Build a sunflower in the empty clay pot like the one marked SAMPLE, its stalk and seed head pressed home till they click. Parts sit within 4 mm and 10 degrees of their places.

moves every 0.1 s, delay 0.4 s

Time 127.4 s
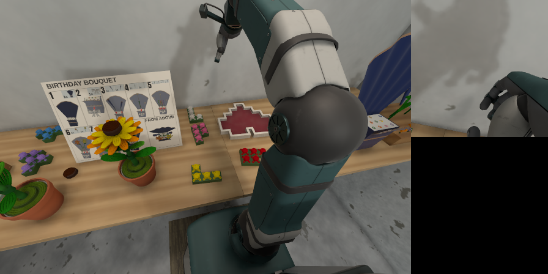C549 R514559399477597504518500598018t517523607i517570608m506544574e535534283 E488549

R556515511500508497500
R557516510499508497500
R556517509499507497500
R556518507499507498500
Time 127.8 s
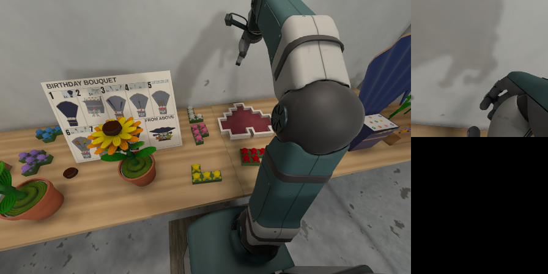C549 R537564405482598505529500596018t517523607i517570608m506544574e537535288 E488549

R556518505500508498500
R556519504500507498500
R555521503499507498500
R555521502499507498500
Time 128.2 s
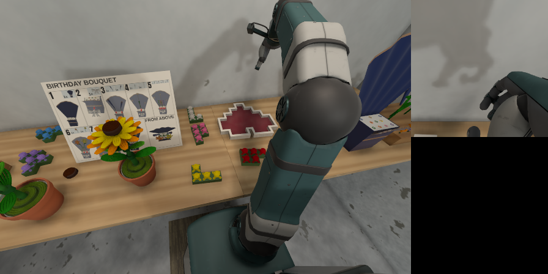C549 R556570409485599506538500592018t517523607i517570608m506544574e542537293 E488549

R554523501500507498500
R553525500500507498500
R551526499499506499500
R550528498499506499500
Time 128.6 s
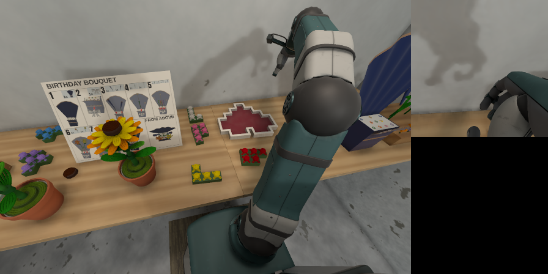C549 R581579412488599506549500587018t517523607i517570608m506544574e547539298 E488549

R547532497500506499500
R545536497501506499500
R538540497500505499500
R531543498500504500500
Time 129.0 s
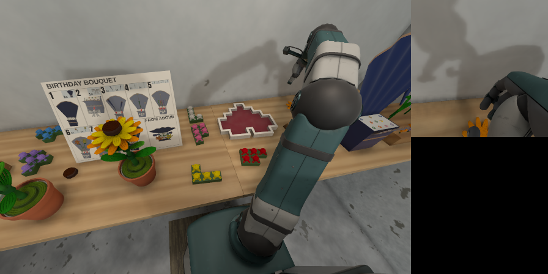C549 R603589412491599506557501582018t517523607i517570608m506544574e555543304 E488549

R520538498500503500500
R511529498
R504515499
R501505500
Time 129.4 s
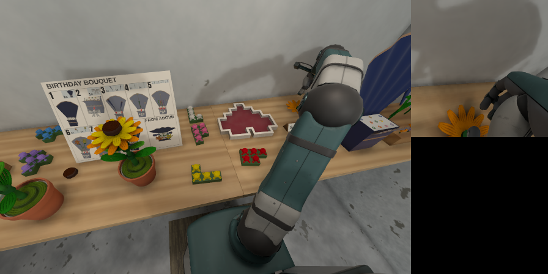C549 R619602411492599506564500577018t517523607i517570608m506544574e562548309 E488549

hold
R500500499
R501501500
R503507501
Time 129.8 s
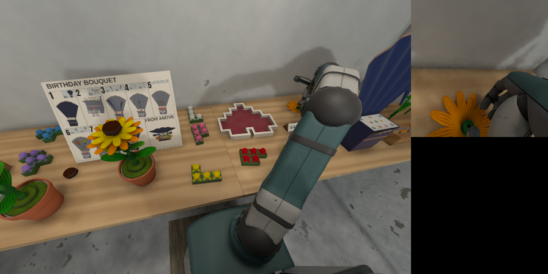C549 R627616411492600506566501575018t517523607i517570608m506544574e565551311 E488549

R504514501501501500500
R505519501
R504520501
R502519500
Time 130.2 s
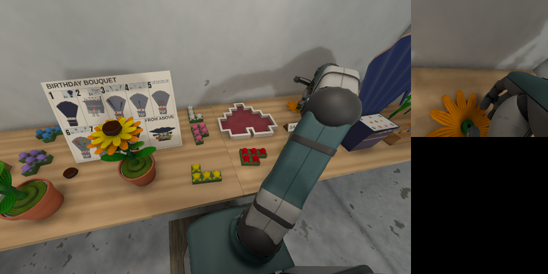C549 R627617411492600506566500575018t517523607i517570608m506544574e566551311 E488549

R500515499
R500507500500500500500
R500503500
Rt500499500
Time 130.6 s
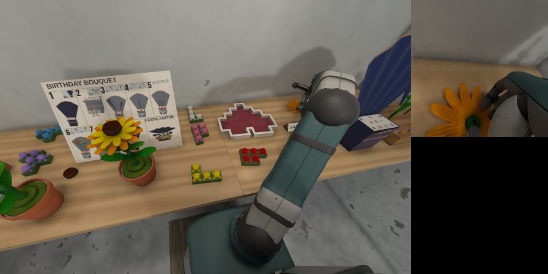C549 R628625411493599507567500574018t517523607i517570608m506544574e567552312 E488549

hold
Rt500504501i500495500
R500502500t500504501
Ri500495500
Rt500502500i500495500
Rt500502500i500495500
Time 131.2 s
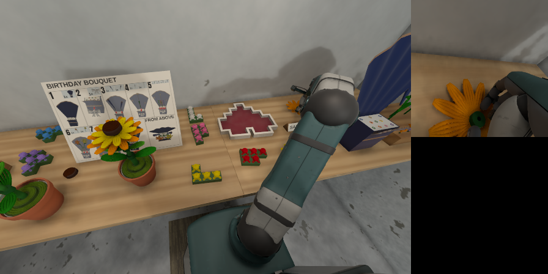C549 R629627411493599507567500574018t517524606i517570608m506544574e568553313 E488549

Rt500502500i500495500
Ri500500499
Rt500500499i500499499m500500499
Rm500500498
